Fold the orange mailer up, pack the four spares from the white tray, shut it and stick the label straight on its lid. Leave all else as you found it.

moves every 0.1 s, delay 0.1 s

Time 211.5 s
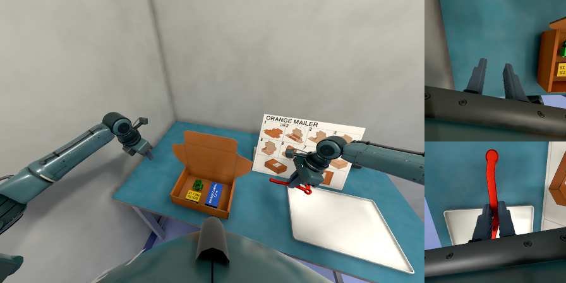C541 R572625326480598503515500599011e624547264 L426614356508597525586506449027e384571278 E500542

R440500480500502501500
R439501483500502501500
R439501487500502500500e476511533
R437502492500502500500e469512538
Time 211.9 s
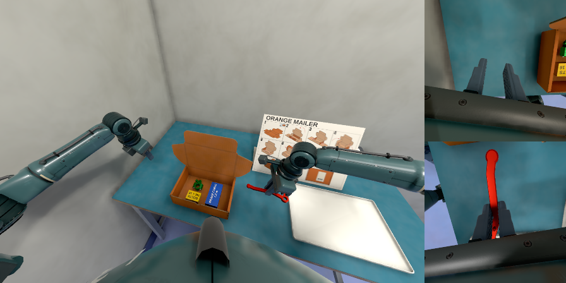C541 R547626318480598503517500599011e618551273 L426614356508597525586506449027e384571279 E500542

R438502499500502501500e463512539
R438503505500503501500e456513539
R438503510
R438504513500502500500
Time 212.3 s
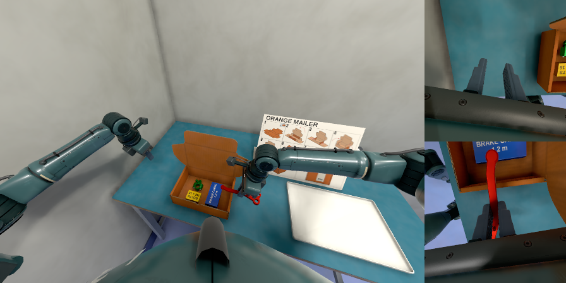C541 R521627319480598504520500598011e603556290 L426614356508597525586506449027e384571278 E500542

R439504516500502500500
R442507516
R448513515500502501500
R462525511e460513508
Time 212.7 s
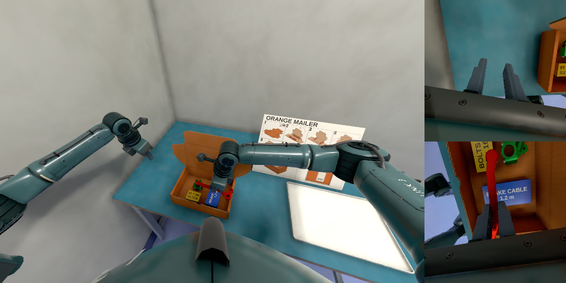C541 R496630326480598504522500597011e581562302 L426614356508597525586506449027e384571278 E500542

R481538506
R495541502
R500534500
R501521500501500500515
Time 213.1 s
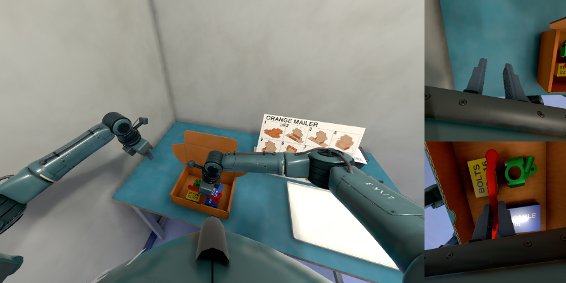C541 R489644328480598504524501597011e568569303 L426614356508597525586506449027e384571278 E500542

R501510500
hold
hold
hold
hold
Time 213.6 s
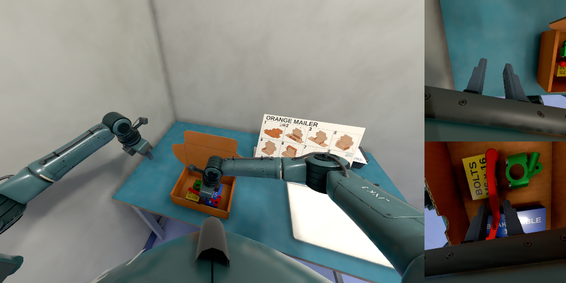C541 R489648328480598505524500597026e567572302 L426614356508597525586506449027e384571278 E500542

hold
hold
R500499501
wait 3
R500475500
R502451499
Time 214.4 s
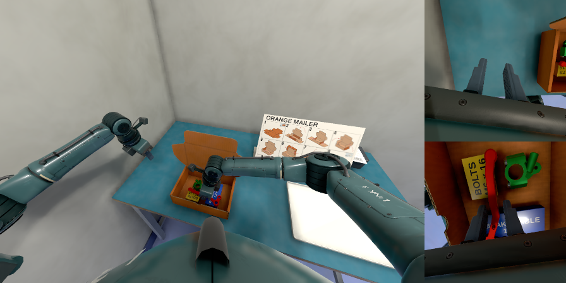C541 R489648328480598505524500597026e567571302 L426614356508597525586506449027e384571278 E500542

R509442495500501499500e517469508
R518446488501503497500
R528452482502505496500
R536457479502506495500
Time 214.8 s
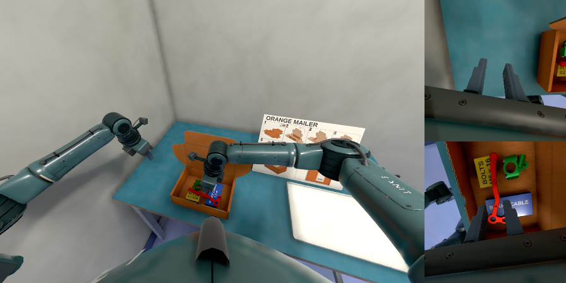C541 R492627326481598506526499597026e574561304 L426614356508597525586506449027e384571278 E500542

R543460485502506494500
R546461495502506494500
R547464510501506494500
R546468523501506494500e528476488
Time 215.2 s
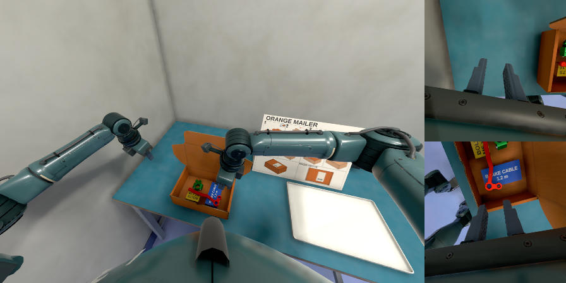C541 R509609320489599511533493594026e588551301 L426614356508597525586506449027e384571278 E500542

R545471531501505495500e524476488
R543472535501505495500
R542473536501505496500
R540474534501504496500
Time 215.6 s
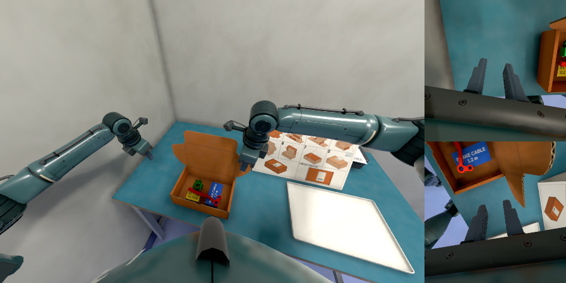C541 R527596331497599513540489591026e599541296 L426614356508597525586506449027e384571278 E500542

R526484521500503497500
hold
hold
hold
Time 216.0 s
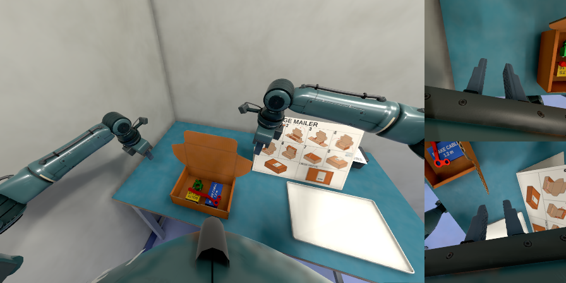C541 R538589340501599513544488589026e602538294 L426614356508597525586506449027e384571278 E500542

hold
hold
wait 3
Re501506499
Re499517500
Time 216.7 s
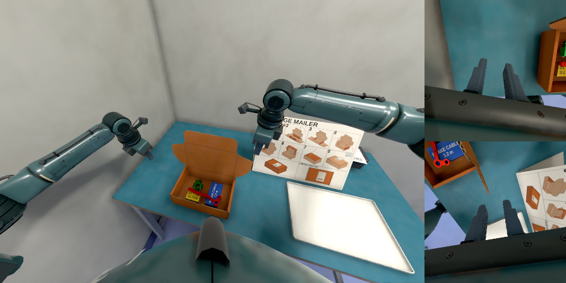C541 R538589340501599514544487589026e602538294 L426614356508597525586506449027e384571278 E500542

Re498526500
Re496529500
Re494529500
Re494529499
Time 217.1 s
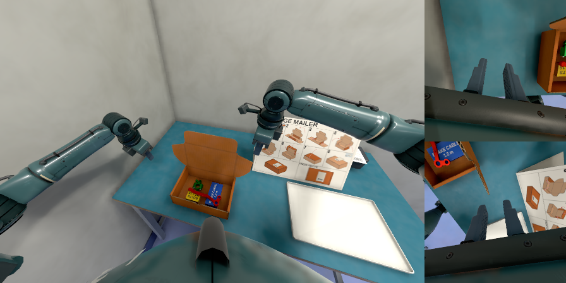C541 R538589340501599513544487589026e601546294 L426614356508597525586506449027e384571278 E500542

Re492528499
Re491528498
Re491522499
hold
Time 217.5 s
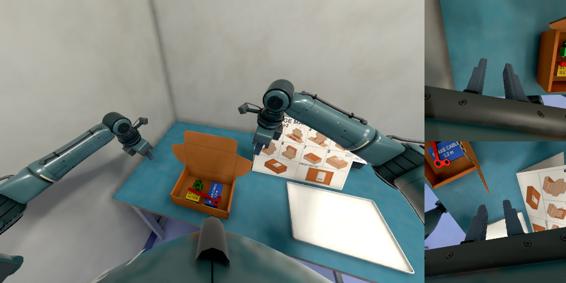C541 R538589340501599513543487589026e598557294 L426614356508597525586506449027e384571278 E500542

R500501500
hold
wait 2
B496499496
B484496484
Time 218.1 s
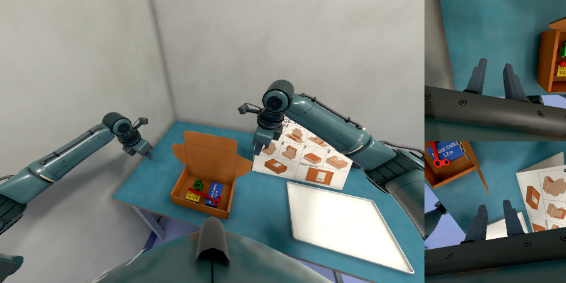C541 R538590340502599513543487589026e596561294 L426614356508597525586506449027e384571278 E500542

B468493468
R502498497501500501500 B455490454
B449489448
B451489451
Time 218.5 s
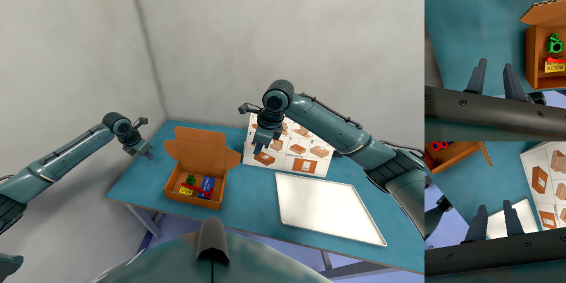C541 R538589340501599514543487589026e596561293 L426614356508597525586506449027e384571278 E500542

B462492462
B479495478
hold
hold
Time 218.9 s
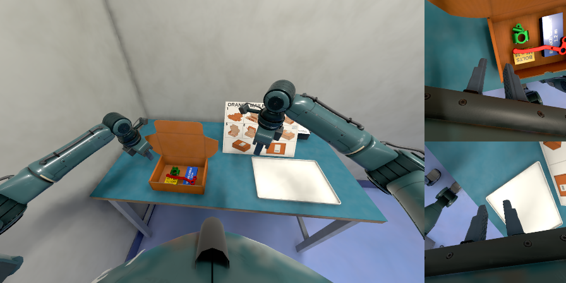C541 R538589340501599514543487589026e596561294 L426614356507596525586507449027e383571279 E500542

hold
hold
R500500499
hold
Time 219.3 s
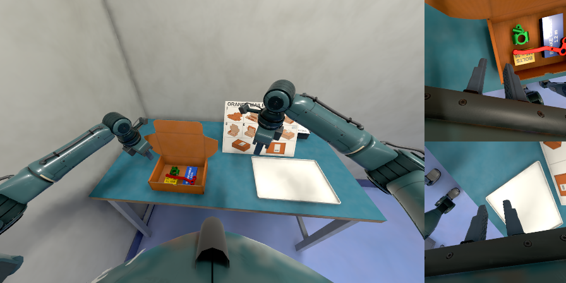C541 R538589340501599514543487589026e597561293 L426614356508597525586506449027e384571278 E500542

hold
hold
hold
L488494497498510503500
L476488494497521505500
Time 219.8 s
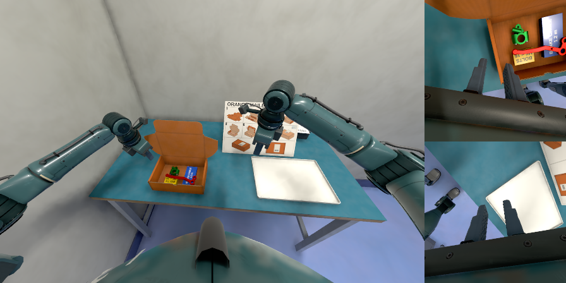C541 R538590340501599514543487589026e596561293 L426614356508597525586506449027e384571278 E500542

L470484492497526506500
L470485492497526507500
L471485492497525507500
L470485493497526508500
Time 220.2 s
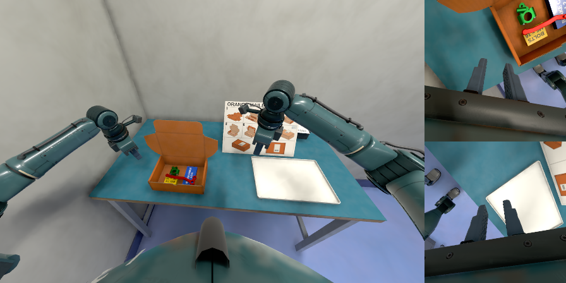C541 R538590340501599514543487589026e597561293 L416609353507598519564510424027e379565276 E500542

L470485493498526508500
L472486493499524507500
L482491495499515504500
hold
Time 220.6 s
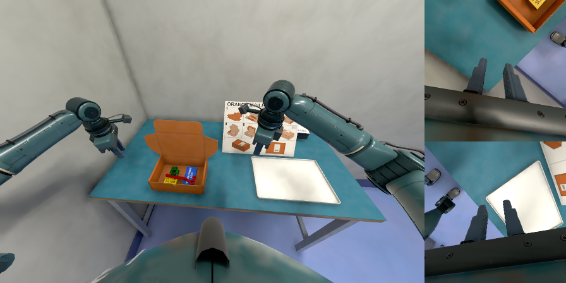C541 R538590340501599514543487589026e596561293 L403602350502599514532513406027e375560273 E500542

hold
hold
hold
hold
hold
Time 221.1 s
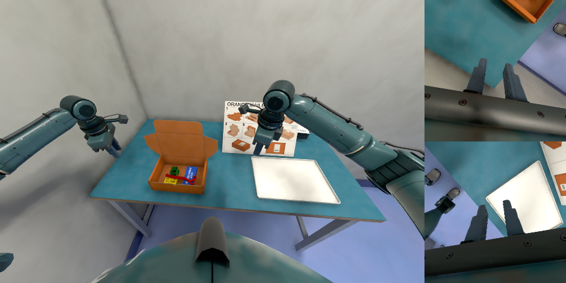C541 R538590340501599514543487589026e596561293 L402601350501599514527513405027e374559273 E500542

hold
R475502503501493510509e497497503 L500485501498510495507
R450504508502487520500e492503504 L501473505496518489500
R441506515502484524500e486511505 L507473519495519488500
R447508524502484524500e480521504 L516484534495516490500
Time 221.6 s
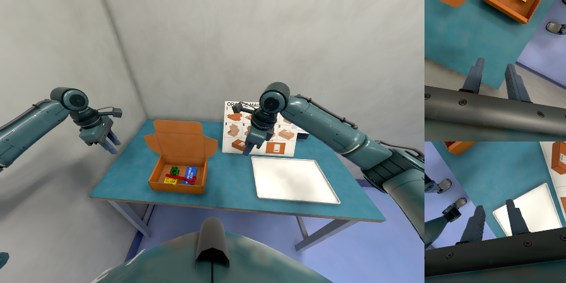C541 R526591342482597515534492594035e595561295 L402595351513599509512507401034e375558275 E500542

R464509538501485522500e477520505 L524494544496512494500
R480511548500487519500 L526499546498508496500
R491510547500491515500 L523501541499506497500
R495508541500493512500 L519502536499505498500
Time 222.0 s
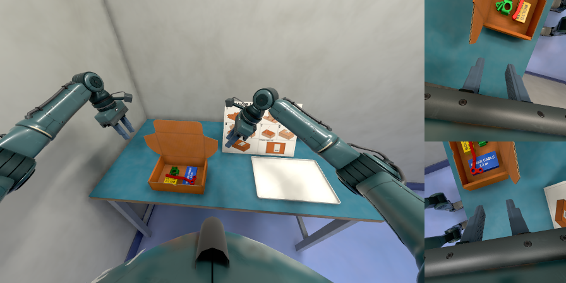C541 R513595358453588509516499599035e586567297 L412592368523597501496501400034e390555293 E500542

R497506536500494509500 L516501531499504498500
R499505524501496506500 L510501520
L504501508
R500500501
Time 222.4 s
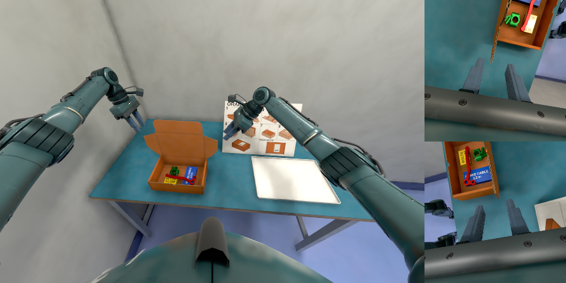C541 R512597370443582505509500600035e576566301 L418592378526596497491500400034e407548305 E500542

hold
L499500501500500500500
hold
L500500500
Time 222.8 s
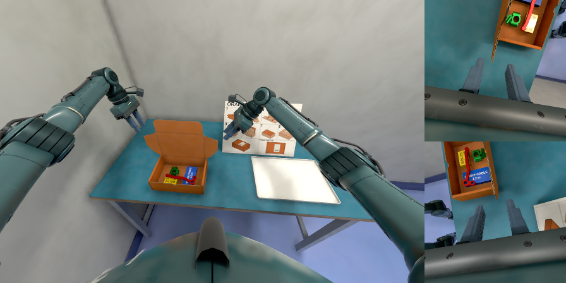C541 R512597370443582506510500600035e577567301 L417592379526597498492500400034e407548305 E500542

R501500500
hold
hold
hold
R486516502 L507519499
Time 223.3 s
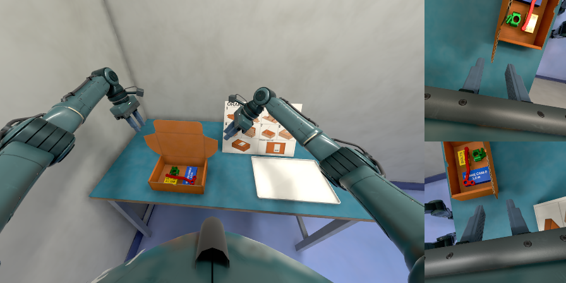C541 R512597370443582506510500600035e577567301 L417592378526597498492500400034e407548305 E500542

R474532504 L513538498
R470537504 L513544498500500500500
R477529503 L510534500
R487517501 L507519499
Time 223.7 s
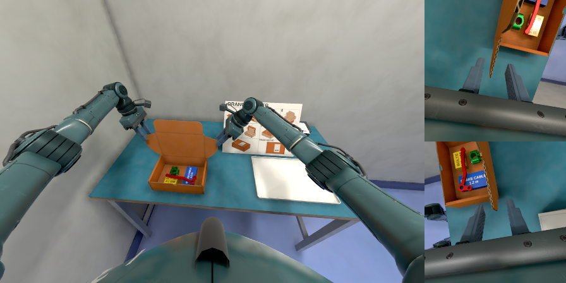C541 R503608372443582505509500600035e570570302 L422606378526597498492500400034e408554304 E500542

hold
L499500500
R500499500500500500465 L499500500500500500465
hold
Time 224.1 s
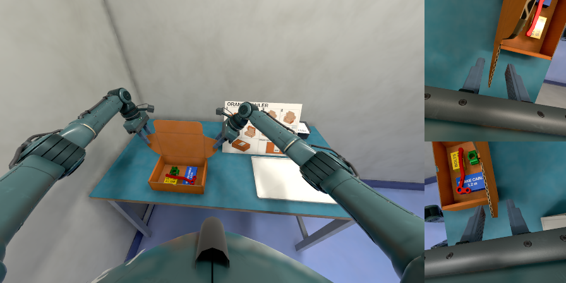C541 R501611372443582506510500600035e566571302 L423609378526597498492500400034e409557304 E500542

L500500500
hold
hold
hold
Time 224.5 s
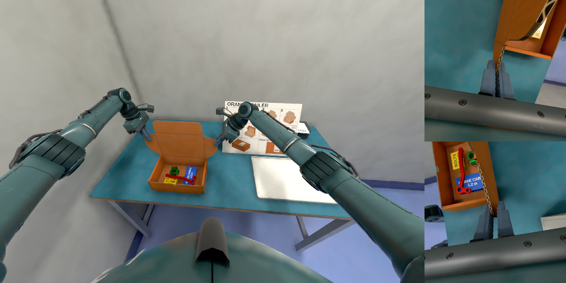C541 R501611372443582506509500600004e566571302 L423609378526597498492500400002e409557304 E500542

hold
hold
R500500496500510500500 L501500497501491500500
R499500492500520500500 L501500493501481500500
R497500487500528500500 L502500490501472500500e470514479
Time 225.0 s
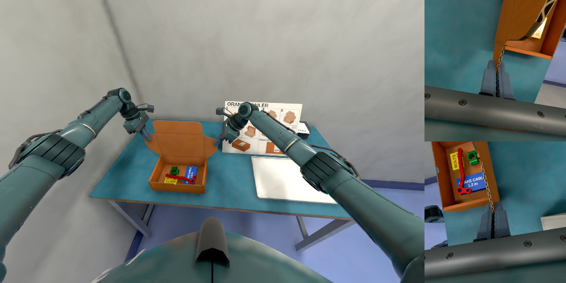C541 R501611372443582508514499599002e568572301 L423609377526597499496500400002e407558303 E500542

R495500486499532500500 L503501489500468500500
R493500486499534501500 L505501488500466499500
R491500487499534501500 L506500489500466500500
R489500489498534500500 L507500490499466499500
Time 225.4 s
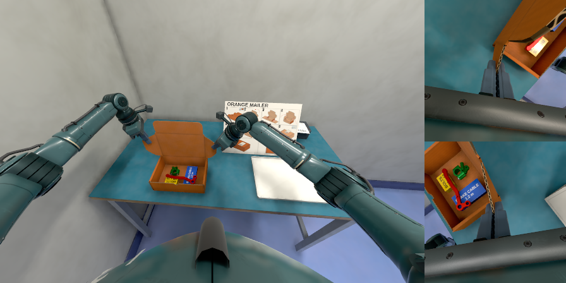C541 R499611366452582533554498584002e576579295 L423609373524597511538501408002e396564294 E500542

R487500490498533500500 L508501491499466500500
R486500491499533501500 L510501492500466500500
R485500493499533501500e468507503 L511501493500467500500
R484500495498533501500 L512501494500467500500
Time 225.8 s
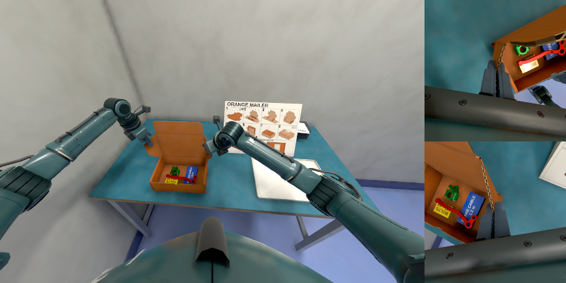C541 R495611362473581552588499548002e570584293 L426609369516596521578500437002e391568289 E500542

R483500496498533501500 L512500495500467500500
R483500497499531501500 L513500497500469500500
R484500498499528501500 L512500499500472500500
R486500499498523501500 L511500500500477500500
